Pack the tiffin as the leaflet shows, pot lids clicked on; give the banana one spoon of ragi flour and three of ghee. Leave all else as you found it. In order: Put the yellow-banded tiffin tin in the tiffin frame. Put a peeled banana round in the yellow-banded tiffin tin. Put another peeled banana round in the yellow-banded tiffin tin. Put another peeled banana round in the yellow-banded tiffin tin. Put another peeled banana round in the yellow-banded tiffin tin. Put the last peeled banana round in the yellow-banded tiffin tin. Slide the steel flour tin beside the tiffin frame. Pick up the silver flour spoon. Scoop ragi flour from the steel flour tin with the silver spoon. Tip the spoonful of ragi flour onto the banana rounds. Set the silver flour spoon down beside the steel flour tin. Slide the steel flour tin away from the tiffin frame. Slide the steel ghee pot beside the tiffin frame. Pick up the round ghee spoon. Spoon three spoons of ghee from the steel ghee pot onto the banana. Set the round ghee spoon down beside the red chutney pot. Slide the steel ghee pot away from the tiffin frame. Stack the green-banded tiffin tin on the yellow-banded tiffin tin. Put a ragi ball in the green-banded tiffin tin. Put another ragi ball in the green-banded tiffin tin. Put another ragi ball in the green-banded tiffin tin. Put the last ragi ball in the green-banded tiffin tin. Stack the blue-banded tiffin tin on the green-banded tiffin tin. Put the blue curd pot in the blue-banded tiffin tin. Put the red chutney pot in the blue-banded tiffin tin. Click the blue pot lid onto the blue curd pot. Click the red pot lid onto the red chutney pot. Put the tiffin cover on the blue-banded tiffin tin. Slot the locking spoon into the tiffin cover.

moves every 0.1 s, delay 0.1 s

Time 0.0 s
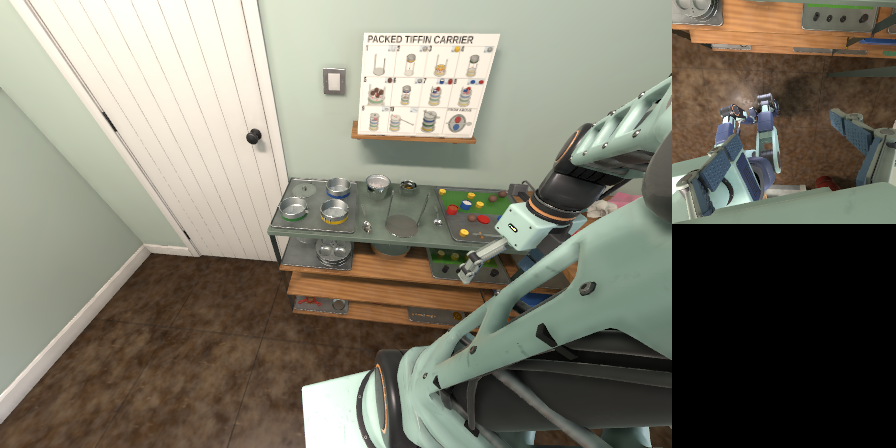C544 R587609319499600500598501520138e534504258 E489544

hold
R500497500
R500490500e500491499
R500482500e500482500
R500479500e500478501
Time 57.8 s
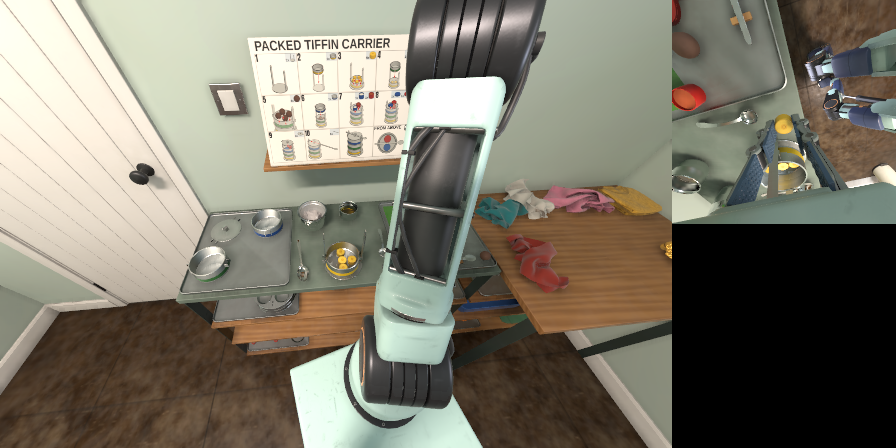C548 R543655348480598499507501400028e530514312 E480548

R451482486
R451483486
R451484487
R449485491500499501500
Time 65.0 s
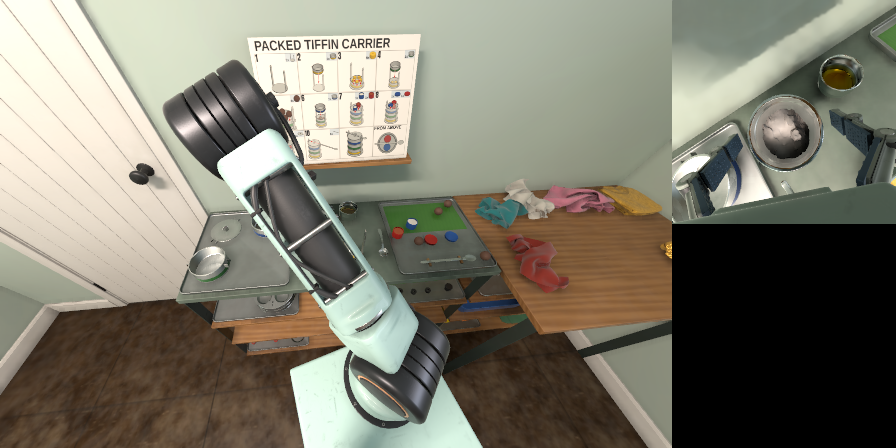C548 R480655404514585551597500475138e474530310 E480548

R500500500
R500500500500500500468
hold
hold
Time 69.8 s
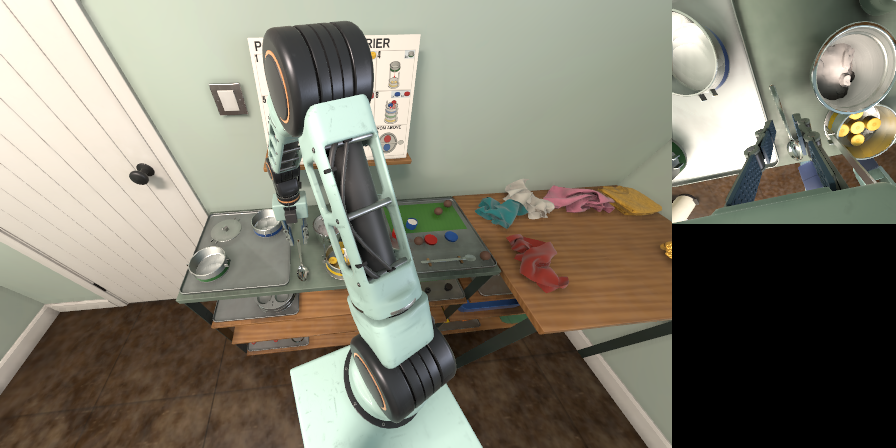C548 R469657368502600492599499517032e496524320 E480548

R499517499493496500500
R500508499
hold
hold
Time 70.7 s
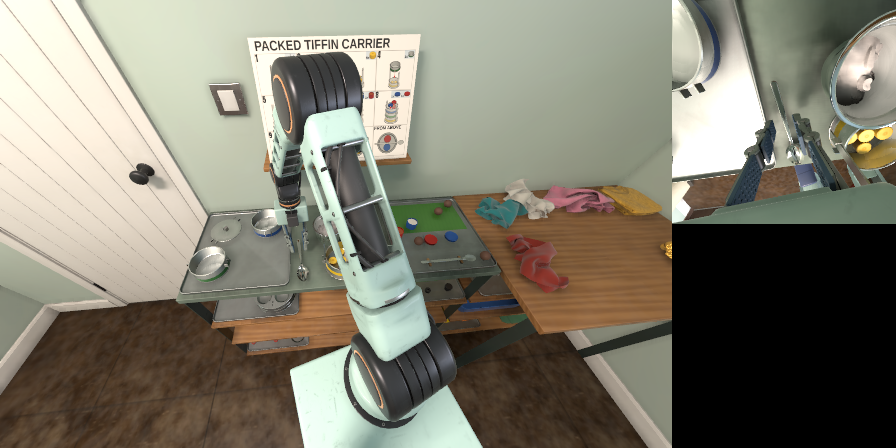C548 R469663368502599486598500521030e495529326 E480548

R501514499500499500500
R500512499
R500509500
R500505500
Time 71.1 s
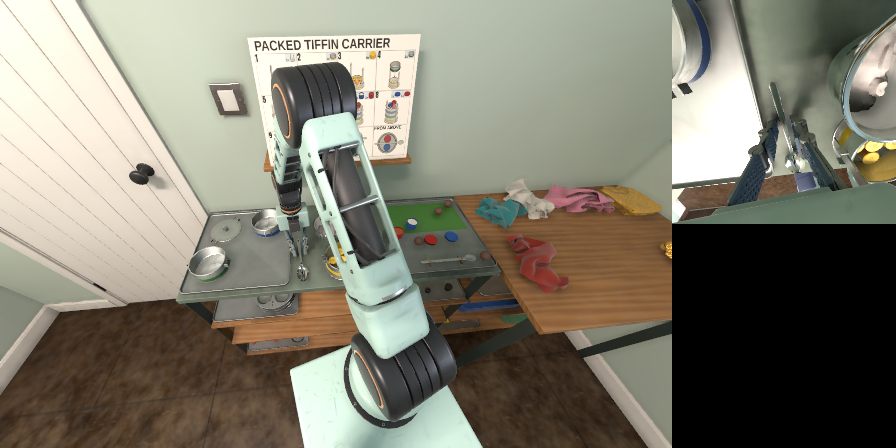C548 R469668368503599486597500523023e494532328 E480548

hold
R500503500500500500490
R500503500500500500490
R500503500500500500490
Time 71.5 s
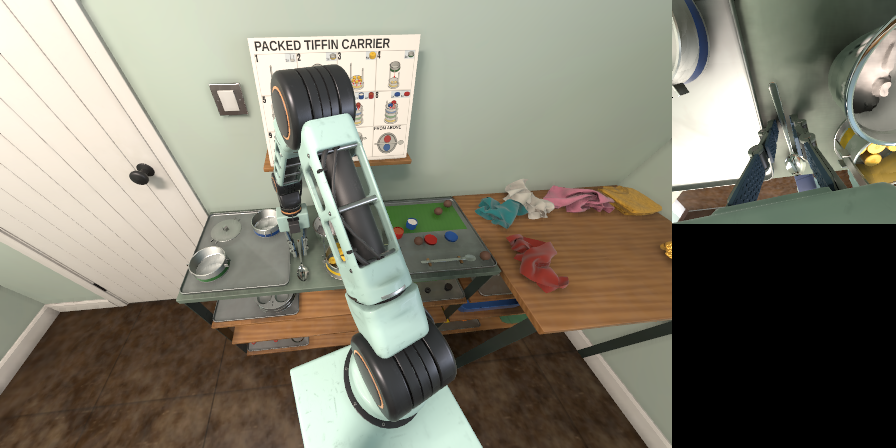C548 R469669368503599487597500523022e493532329 E480548

R499502500500500500493
R499502500500500500494
R499501500500500500495
R499501500500500500495
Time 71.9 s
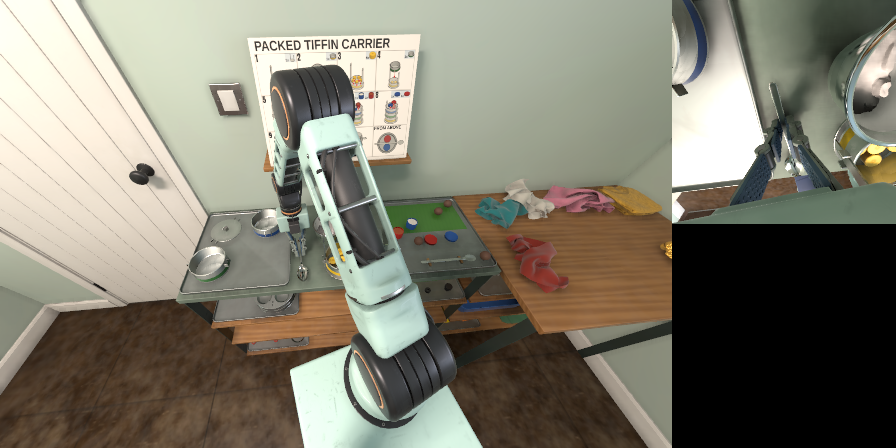C548 R469669368503599487597500522009e493533329 E480548

hold
R499495501500497500500
R498485503501492500500
R496475505503488501500
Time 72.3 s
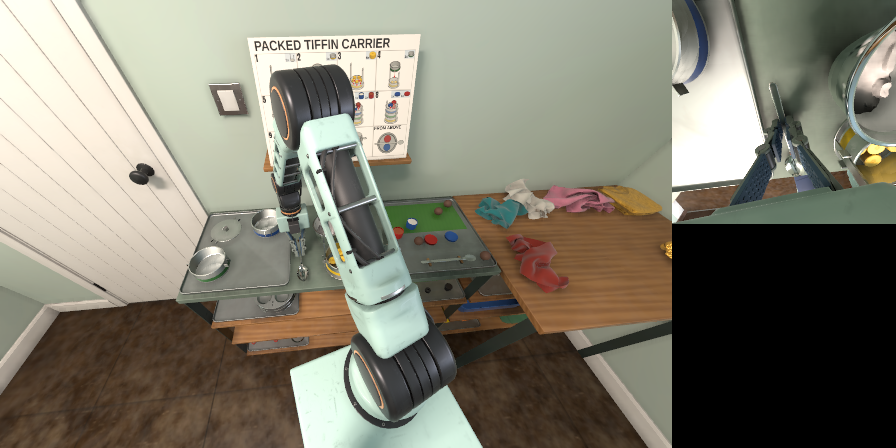C548 R469669368503599487597500524008e493532328 E480548

R494472507505485502500
R494472508506483502500
R494474508507483502500
R495476508509484502500
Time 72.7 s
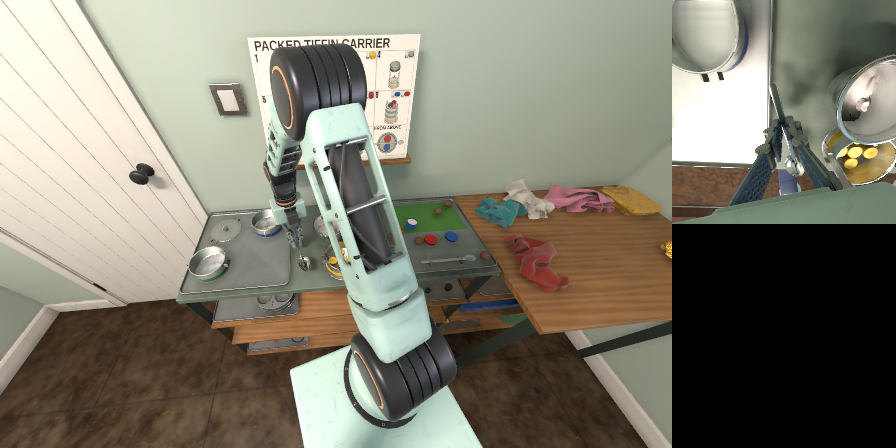C548 R467658371503600495589500545008e496525322 E480548

R495477508510484503500
R496477508510484503500
R498478508510485502500
R499480507510485501500
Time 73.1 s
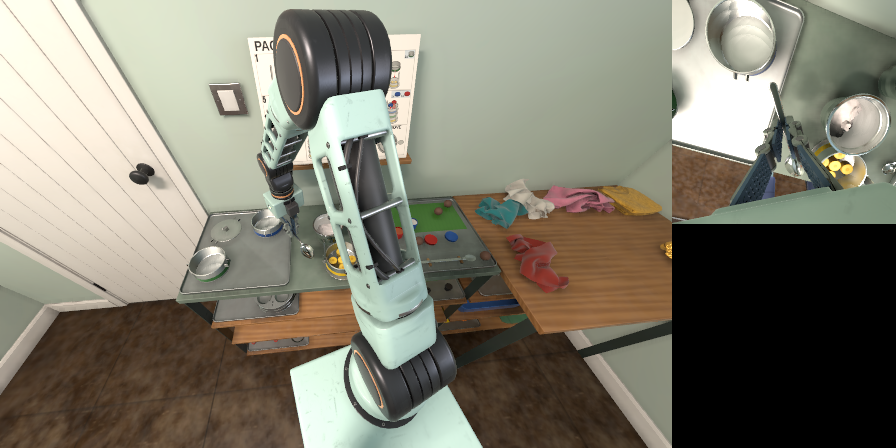C548 R465647374499600510576495565008e500518314 E480548

R500481507511485501500
R502482507511484500500
R505483507509484499500
R507486507507484497500
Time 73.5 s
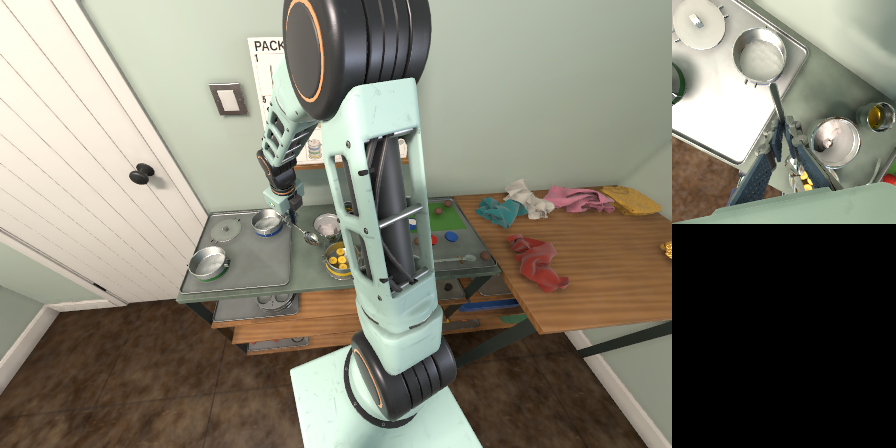C548 R465638378493596526556482581008e506512304 E480548

R509490507505483496500
R510495506502483495500
R511499506498484493500
R511504505494485492500
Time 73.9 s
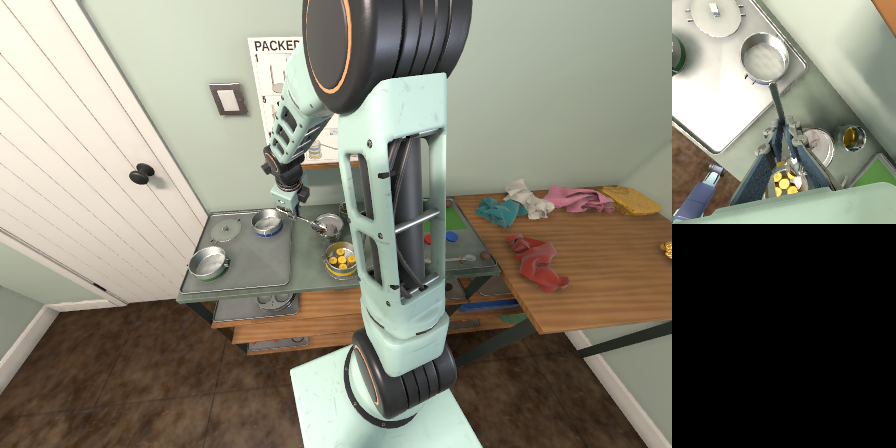C548 R468634380491595530536475590008e509511303 E480548

R510508505491486492500
R511512505490485493500
R511515505491485494500
R511514504493486495500
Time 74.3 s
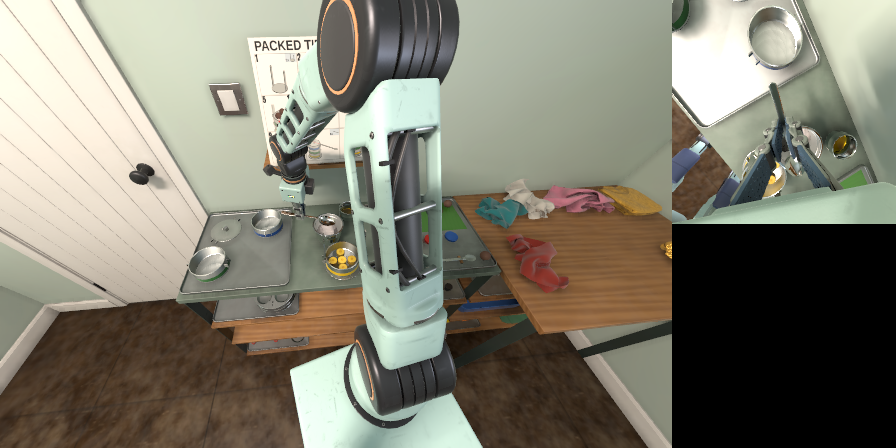C548 R473637382497598517512483598008e511514312 E480548

R510509504497488497500
R507504503499492499500
R503502501500496500500
hold
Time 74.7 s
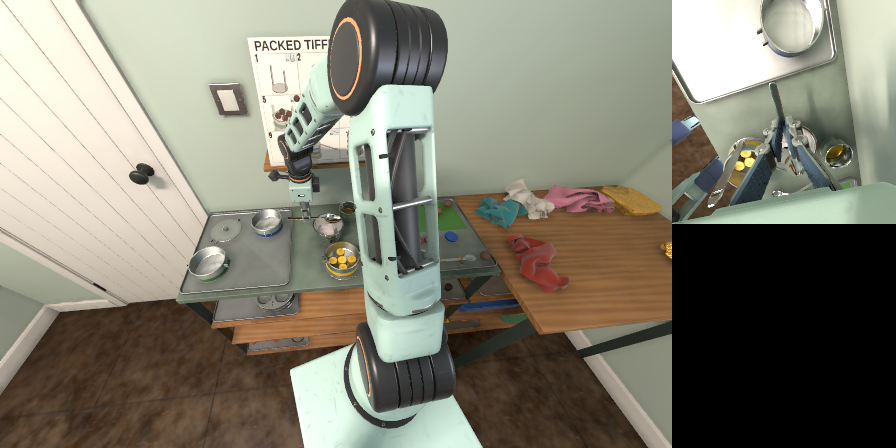C548 R477642384499599510493490599008e513518318 E480548

hold
hold
hold
R500495500499500505500
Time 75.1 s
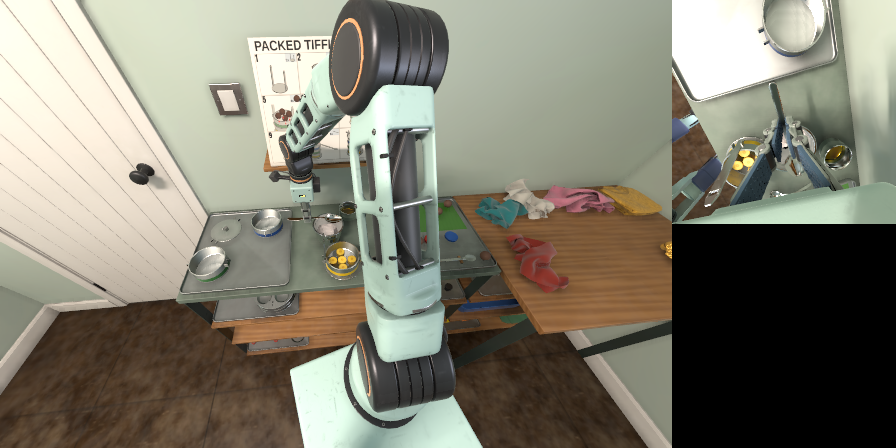C548 R477642384499599510492490599008e513518318 E480548

R499490500499500511500
R500486500498500516500
R499485500498500518500
R499485501498500518500
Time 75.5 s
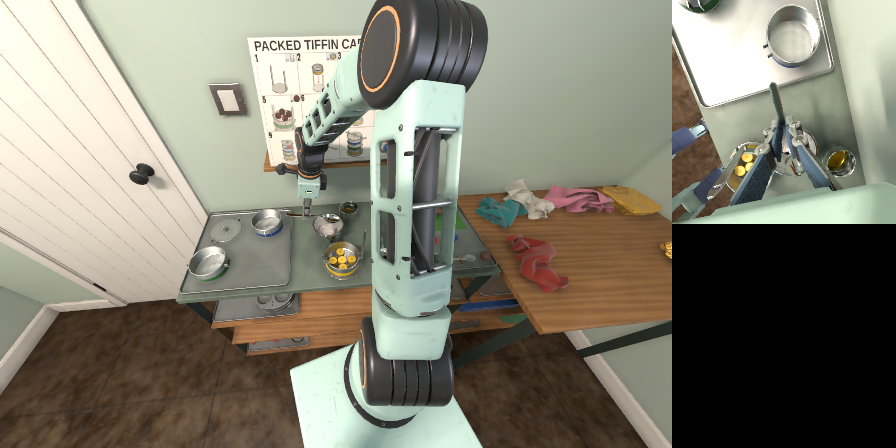C548 R477638384482598509494490599008e521517317 E480548

R500486501498500518500
R501487501498500519500
R502488501498500519500
R502489500498500519500
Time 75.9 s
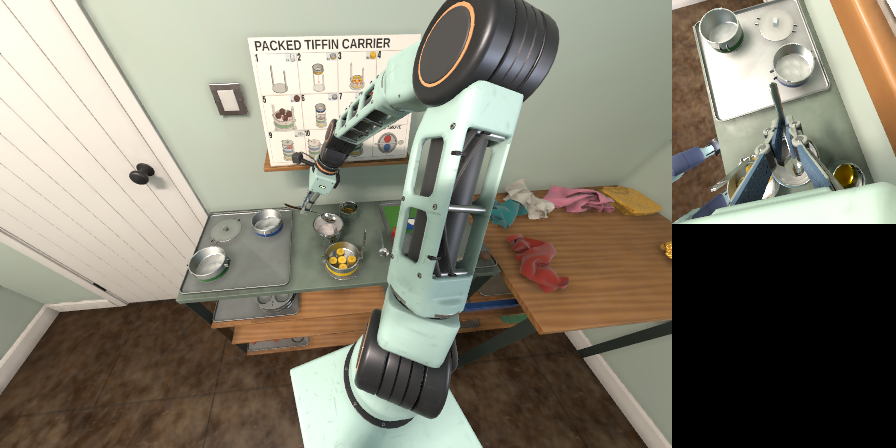C548 R477632384457590507497491600008e535517316 E480548

R502492500498500519500
R504494501498500519500
R506498501498500519500
R507510502499500518500
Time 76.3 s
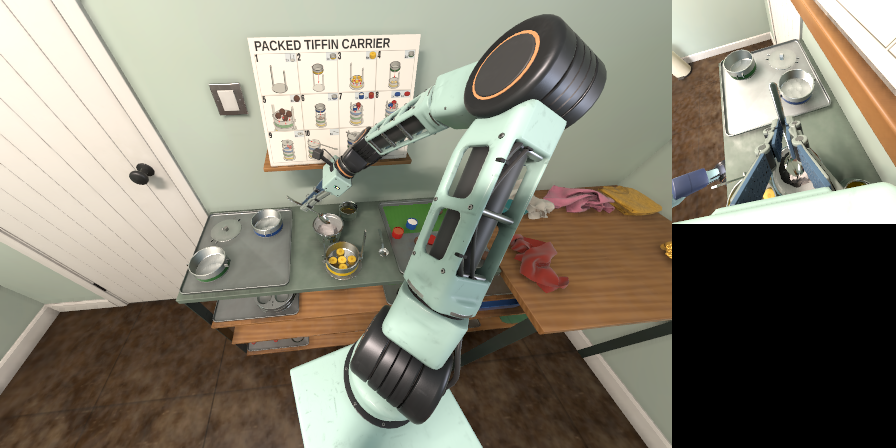C548 R478629384434575504499493600008e552523318 E480548

R508521501499500516500
R507527501499500511500
R506528500499500506500
R504526500500500500500
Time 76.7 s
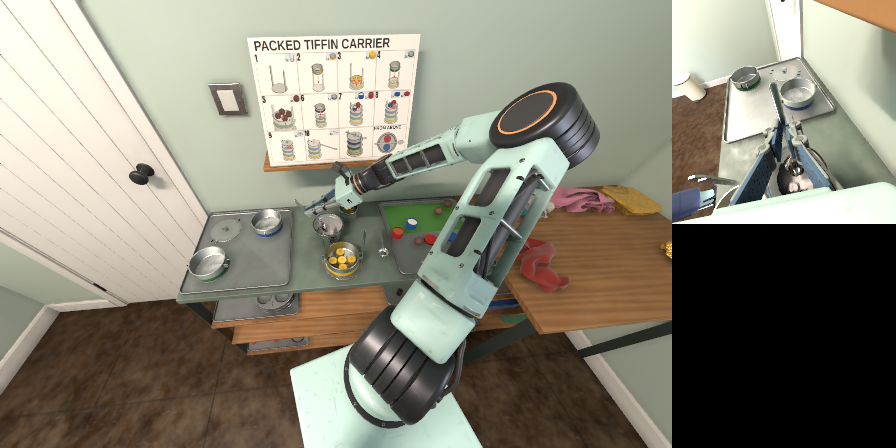C548 R481639384419559503500495600008e572542325 E480548

R504522500501500494500
R503517500501500487500
R502511500501500483500
R499506499501500481500
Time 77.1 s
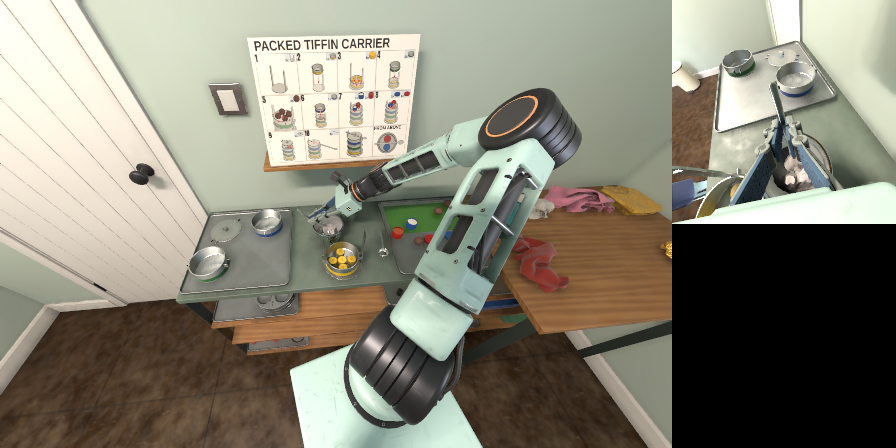C548 R482646385427568503499494600008e569541327 E480548

R496503499502500481500
R492500500502500481500
R490498499502500482500
R489498498502500482500
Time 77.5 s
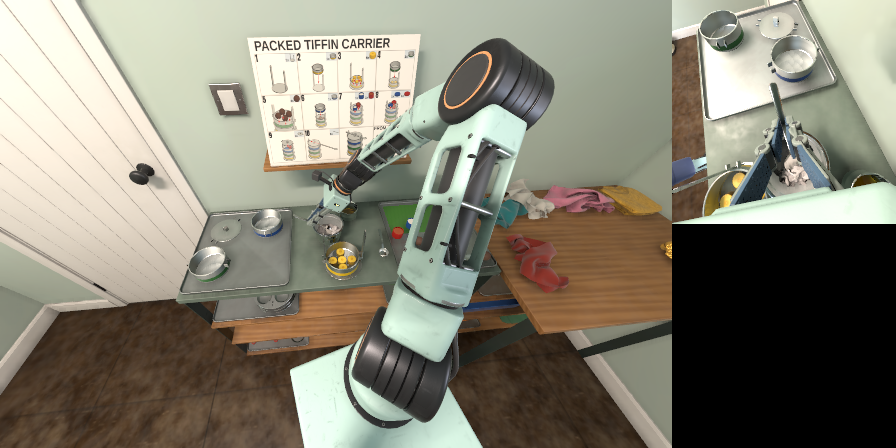C548 R480647385448585505497492600008e549528326 E480548

R490499498502500481500
R491500499501500481500
R492500500502500481500
R493499500502500481500
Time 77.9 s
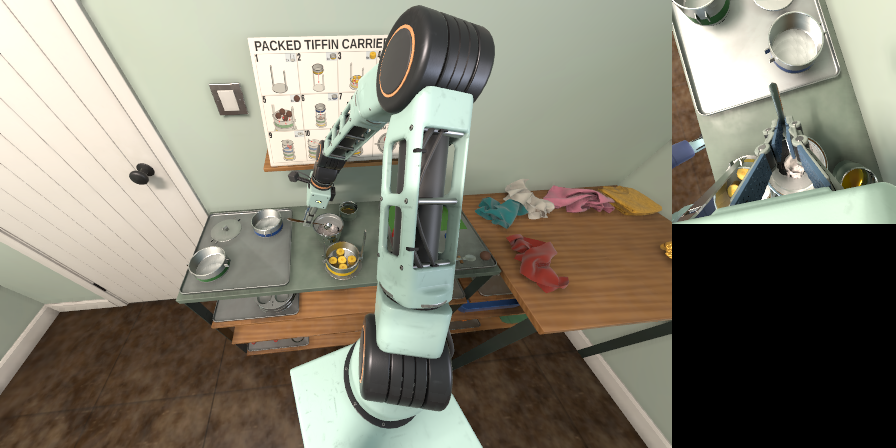C548 R476647384473596507495491599008e527520322 E480548

R493496499502500482500
R495490500502500485500
R498486500502501489500
R500490499
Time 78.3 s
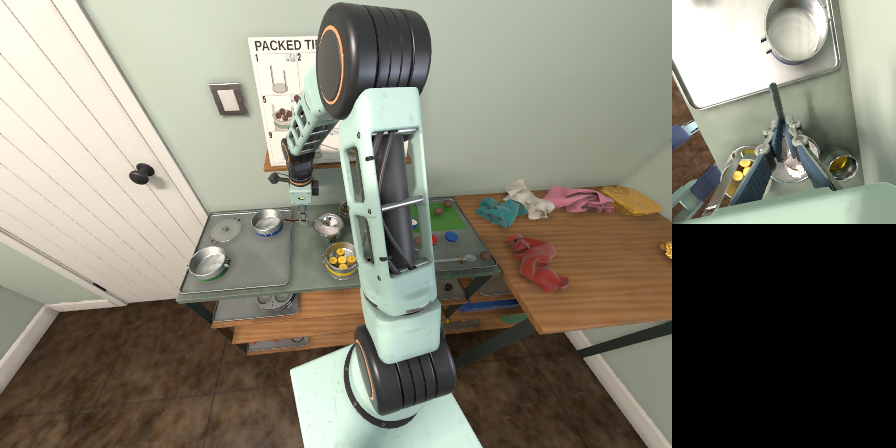C548 R474644384496599510492489599008e510519318 E480548

R500497499500500498500
hold
hold
hold
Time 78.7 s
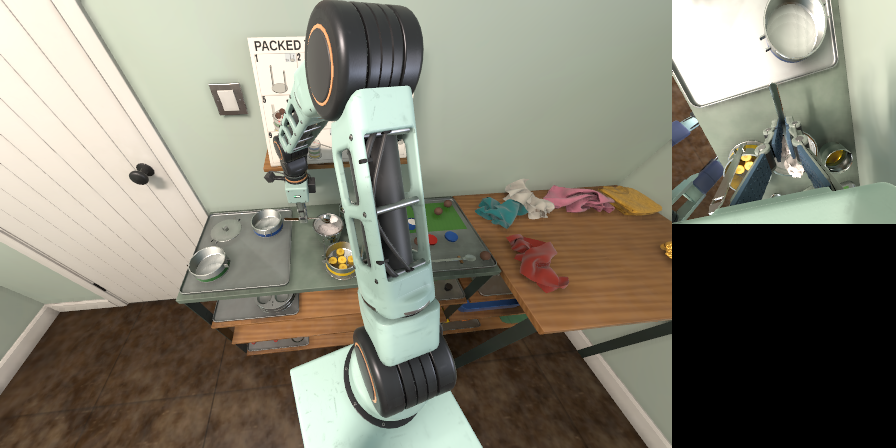C548 R474642384499599511492489599008e507518316 E480548

hold
R503502492496503496500
R506504484493507493500
R511504482494512493500
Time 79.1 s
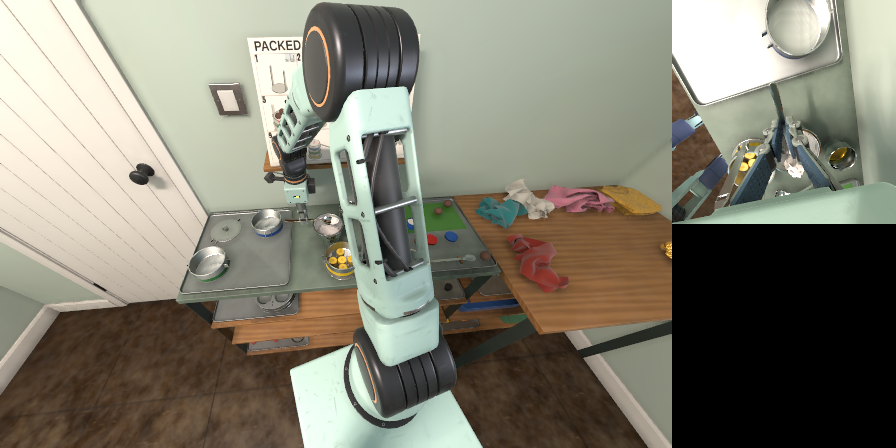C548 R475643382503600507495493600008e506518317 E480548

R516502484496516495500
R520500487497518497500
R521499490498519499500
R521498492499519499500
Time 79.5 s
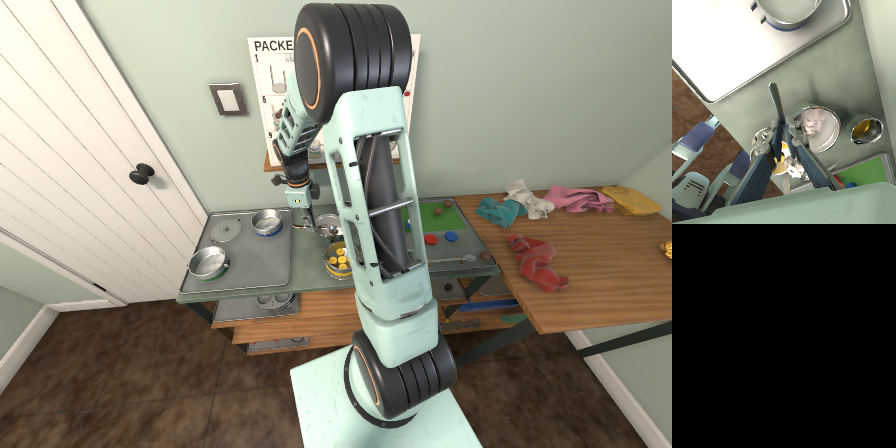C548 R482644375510600499519499598008e504518316 E480548

R520498492499519499500
R520498493499519499500
R520499493499519499500
R519499494499519499500
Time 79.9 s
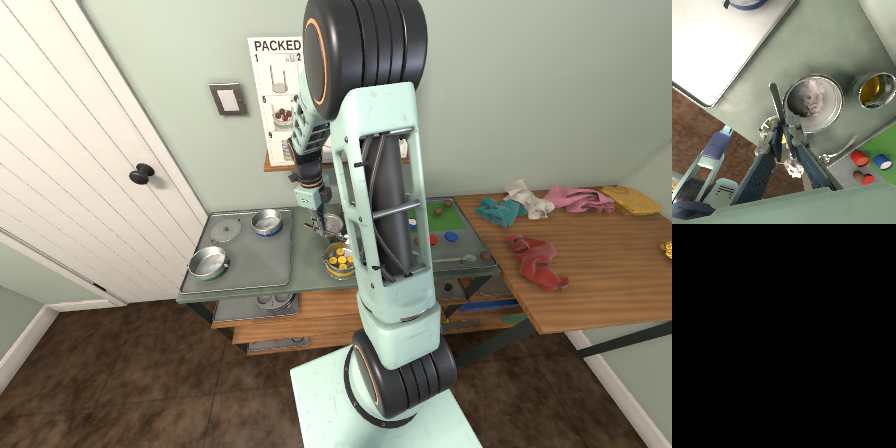C548 R491643372510599495547499588008e507516313 E480548

R517500496499518499500
R515501499499519499500
R513502502499519499500
R509503505500519499500
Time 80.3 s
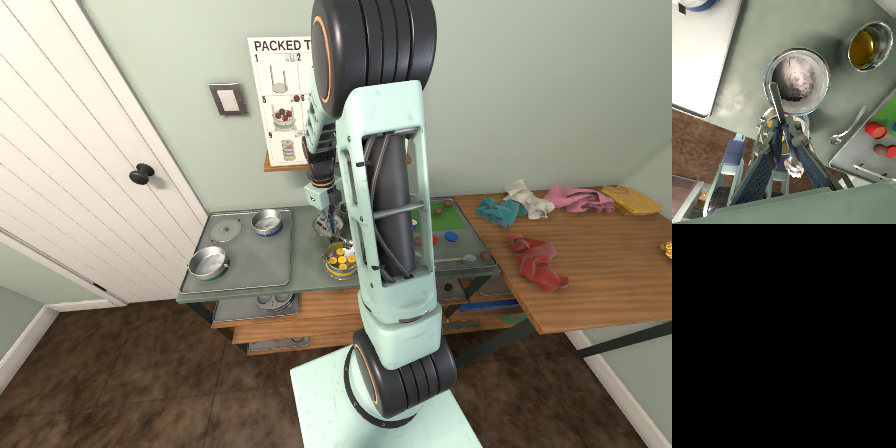C548 R498643371509599491570500571008e508516313 E480548

R506505509500519499500
R502506514500519500500
R500507518500518499500
R498506516505515496500
